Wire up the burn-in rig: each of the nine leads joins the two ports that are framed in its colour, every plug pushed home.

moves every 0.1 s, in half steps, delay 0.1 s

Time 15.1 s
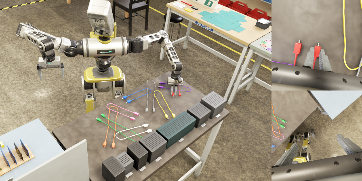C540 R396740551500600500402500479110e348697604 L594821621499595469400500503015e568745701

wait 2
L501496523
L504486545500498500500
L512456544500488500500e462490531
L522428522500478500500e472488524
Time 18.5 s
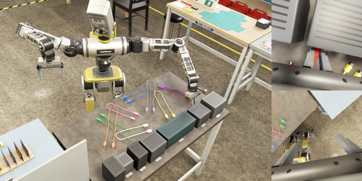C540 R395740551500600500402500479110e348697604 L623810579519596479425500434015e592735656

L508502491
L505500496
L500500500
L500500500
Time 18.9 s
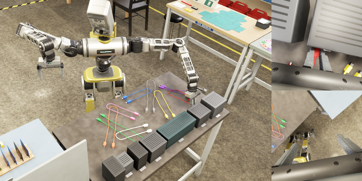C540 R396740551500600500402500479110e348697604 L623810579520595477425500434015e592736657

hold
hold
L500500500500500500511
hold
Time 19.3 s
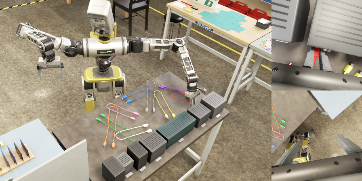C540 R396740551500600500402500479110e348697604 L623810579521595476425500434015e592736658

hold
hold
L497490505
L492468513
L490454533497504499500
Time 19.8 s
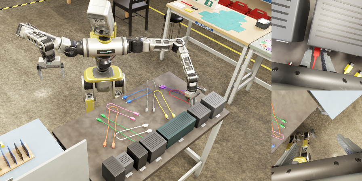C540 R396740551500600500402500479110e348697604 L622808580521595476425500434026e592736660

L490452564494510496500e474522588
L491466594489518491507
L495488613484528489500
L498512614484530489500
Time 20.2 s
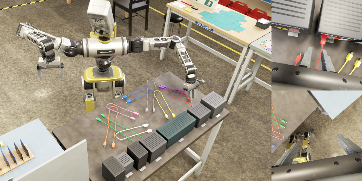C540 R396740551500600500402500479110e348697604 L620800595522592468419500442033e583741684

L498534604484526490500e422526601
L501548573487520494500e441528564
L506550536492512496500
L507538508497506499500
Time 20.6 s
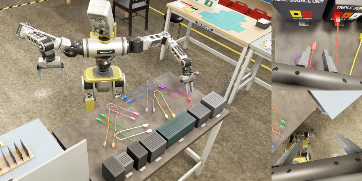C540 R396740551500600500402500479110e348697604 L620807614522587455410500457033e571746698

L504520501
hold
hold
hold
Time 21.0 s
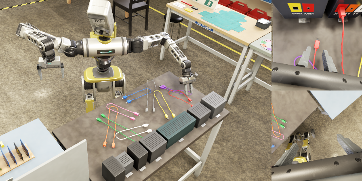C540 R396740551500600500402500479110e348697604 L621811614521586454409500458033e571747698

L504518488
L510536478
L511540475502498499500
L509532482
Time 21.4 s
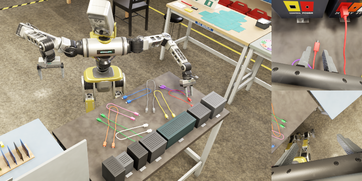C540 R396740551500600500402500479110e348697604 L622816611521587454409500458033e573747695

L506522487500500500500
L504516492e507506489
Le503506495
hold
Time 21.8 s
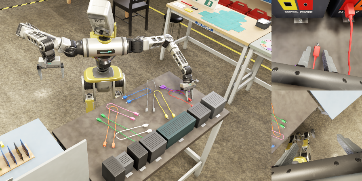C540 R396740551500600500402500479110e348697604 L623820609521587455409500458033e577747691

L500500500
L500500500500500500467
hold
hold
hold
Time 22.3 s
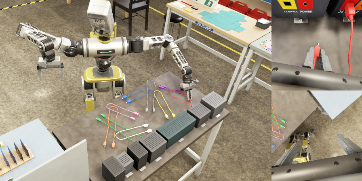C540 R396740551500600500402500479110e348697604 L623820609521587455409500458015e577747691

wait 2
L502476499500498500500
L504446499500494500500
L508418498500482500500e493492511
L519410494500468500500e499496503
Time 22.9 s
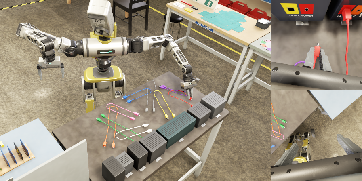C540 R396740551500600500402500479110e348697604 L624813608523587456411500455015e576746693

L541448483500464500500
L558500472500468500500
L553532470500480500500
L536536474
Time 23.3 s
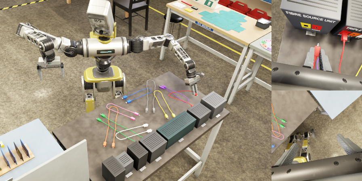C540 R396740551500600500402500479110e348697604 L631804605531587462423500436015e579745688

L516524484
hold
hold
hold
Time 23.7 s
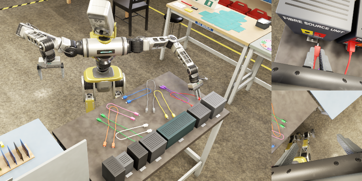C540 R396740551500600500402500479110e348697604 L636809601533587463425500434015e583744682

hold
L510500491
L521500481497500499500
L522500476
L517500480
